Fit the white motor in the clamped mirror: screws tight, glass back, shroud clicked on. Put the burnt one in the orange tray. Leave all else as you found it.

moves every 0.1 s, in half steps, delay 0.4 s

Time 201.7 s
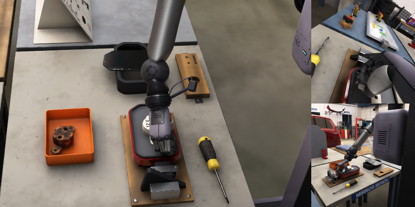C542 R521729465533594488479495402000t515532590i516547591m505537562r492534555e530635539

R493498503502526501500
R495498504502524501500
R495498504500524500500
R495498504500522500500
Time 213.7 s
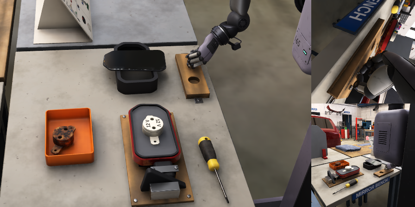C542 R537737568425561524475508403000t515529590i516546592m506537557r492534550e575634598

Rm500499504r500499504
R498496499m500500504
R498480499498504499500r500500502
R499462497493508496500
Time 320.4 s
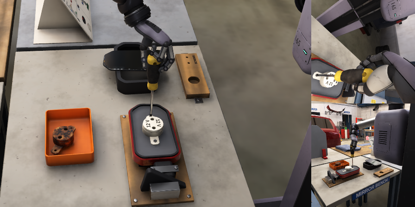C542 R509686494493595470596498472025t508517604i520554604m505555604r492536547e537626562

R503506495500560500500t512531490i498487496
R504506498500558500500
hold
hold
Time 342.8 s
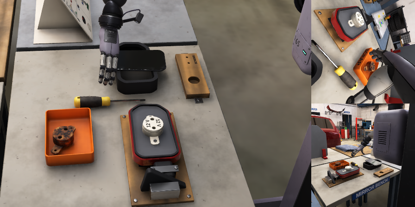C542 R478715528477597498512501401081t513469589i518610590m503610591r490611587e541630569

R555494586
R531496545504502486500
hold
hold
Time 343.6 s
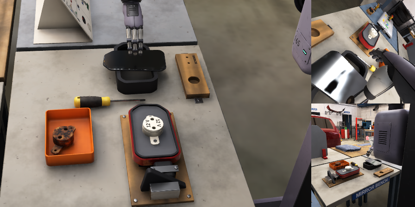C542 R498713559506600504506504400081t513469589i518610590m503611591r490611587e551627582

R501584498498500499500t500502502m500499501
R501570498t500502501i500496502m500498501
R501552498500500500500t500499499i500499501m500497502
R501530498t500500499m500499500
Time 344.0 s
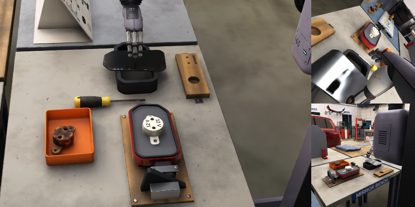C542 R498717559507600504506504400081t513471591i518607592m503609593r490608590e550630581

Rt500504503i500498502m500498501
Rt500500501i500499500m500501500
Rt500503502i500497501m500499501r500495504
Rt500502502i500496504m500496504r500496503
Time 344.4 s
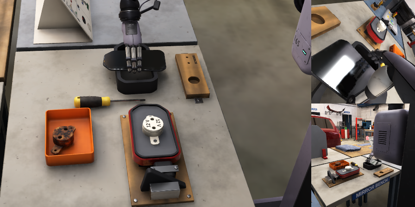C542 R498730559507600504506503400081t513473592i517605594m503607594r490606591e546638578

Rt500503502i500498503m500495504r500496503
Ri500496503m500495504r500496503
Rt500502502i500492505m500494504r500496503
Rt500502502i500492505m500495504r500496503
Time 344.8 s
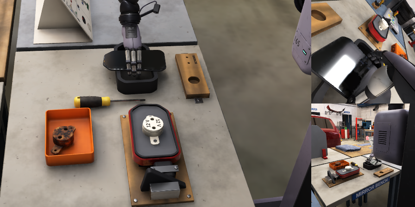C542 R498732559507600504506504400081t513474594i517603594m503607594r490605592e545639577

Rt500503502i500493504m500495503r500496503
Rt500503502i500499500m500494503r500495503
Rt500504502m500494503r500495503
Rt500499499m500495503r500495503
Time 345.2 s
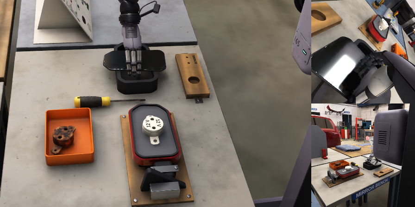C542 R498732559507600504506504400081t513477596i517599599m503600599r490599596e545639577

Rm500495502r500495502
Rm500495501r500499500
Rm500495500
Rm500495500
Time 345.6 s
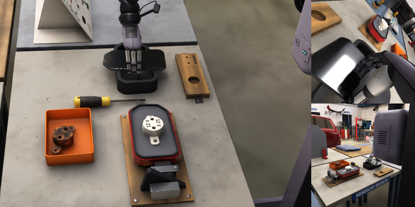C542 R498732559507600504506503400081t513480599i517595601m503593603r490594600e545639577

Rt500503501i500497501m500499500
Rt500508504i500494502m500499501
Rt500513505i500492503m500497501r500499500
Rm500495501
Rt499509503i500493503m500493501
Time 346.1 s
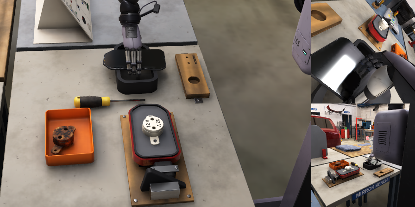C542 R498732559507600504506504400081t513478597i517595601m503587605r490592601e545639577

Rt498507502i500491503
hold
hold
R503490499
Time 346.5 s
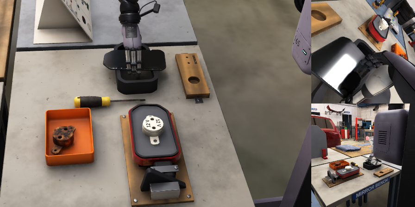C542 R498731559507600504506504400081t514484600i518594601m503589605r490592601e545639577

R503480499
R503464499
R504452498499500502500
R503458499
Rt498506502
R501490498
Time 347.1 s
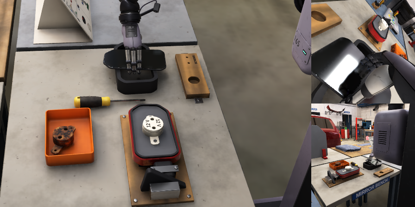C542 R498731559507600504506504400081t513483600i518593602m503588605r490592601e546638578

hold
hold
R506488464500520500500
R512480430499538497500
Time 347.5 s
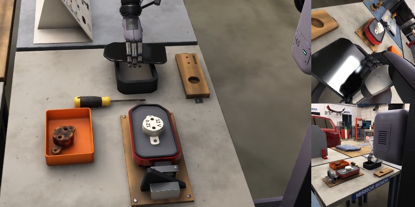C542 R498724559506600504506503400081t513483600i518593602m503588605r490592601e548634580

R518472403499554497500t498505501
R518470394499558497500
R518472394500558500500
R517474393498558499500
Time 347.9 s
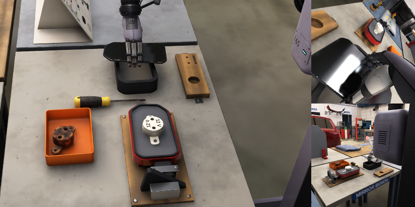C542 R498724558507600504504503400081t513483600i518593602m503588605r490592601e548633580

R518478394499560497500
R518482394499560497500
R519486392499560497500
R519492392499560497500t500506502
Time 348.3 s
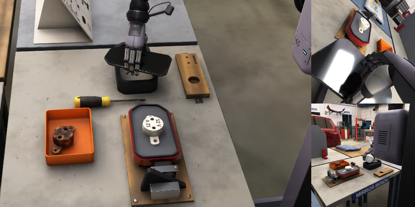C542 R500720542509600501473504404081t512482600i518592602m503588605r490592601e551625580

R518496391498560499500
R517500393500560500500
R518500391500560500500
R519500392501560498500e463486388
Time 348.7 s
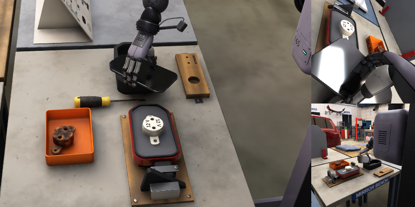C542 R503717524510599498442504419081t512482600i518592602m503588605r490592601e548616573

R519500392499560497500e469492382
R520502395499560497500e476498379
R517508407500552500500e481508390
R516514425500542500500
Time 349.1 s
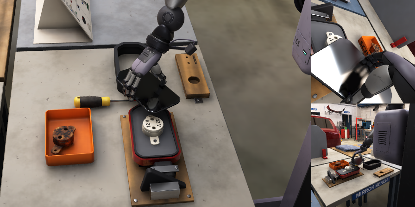C542 R505717505510599494417505444081t513482600i518592602m503588605r490591601e542611558

R510514452500526500500
hold
hold
hold
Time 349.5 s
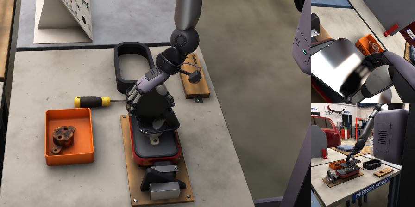C542 R508718488508599491403506475081t513482600i518592602m503588605r490591601e537610538

hold
R503500499
R503504499
R503508499
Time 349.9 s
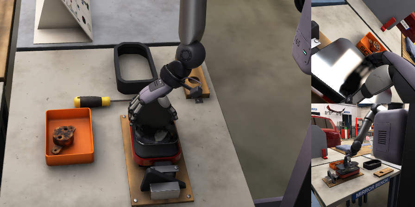C542 R509720482507599490401506487081t513482600i518592602m503588605r490591601e536612531

R503510499
R503512499
R503512499
R501514498
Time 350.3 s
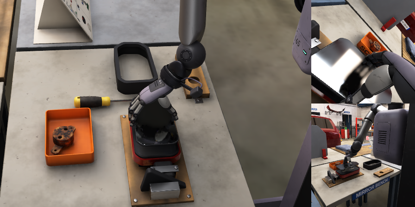C542 R509720482507599490401506486081t513482600i518592602m503588605r490591601e535613531

R501512498
R501510498
hold
Ri499492502m501493501r500501500
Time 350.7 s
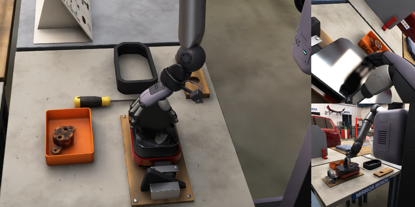C542 R509722482508599490401506486081t513482600i518592602m503588605r490591601e535615531

hold
hold
Rt497503501i500496502m500497501r500499500
Rt500501500i500501500m499500500r500499500
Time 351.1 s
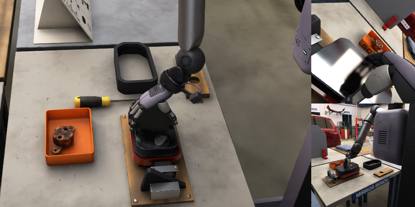C542 R509724482507599490401506486081t513482600i518592602m503587605r490591601e534616531

Rt500499499i500502499m500502500r500501499
Rt500497498i500502498m500503499r500503498
Rt502496498i500503498m500503499r500505497
Rt501493496i500508495m500511493r500509495
Rt498494495i500509494m500513491r500510494
Rt498497497i500506496m500511492
Rt499500499m500506496
hold
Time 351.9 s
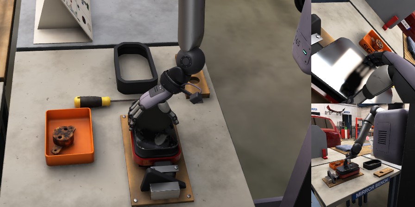C542 R509724482507599490401506486081t513479598i518595600m503591605r490595599e534616531

R500486500
R501462503498498499500r500501500
R494442522494500499500
R482436552487500499500
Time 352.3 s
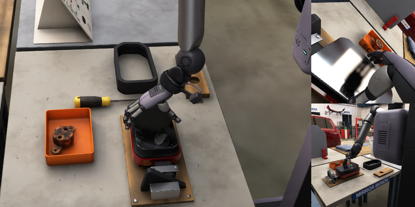C542 R509724482507599490401506486081t512474594i518603595m503604596r490604593e534616531

R479448565486500501500
R484470549
R494488522496500500500
hold
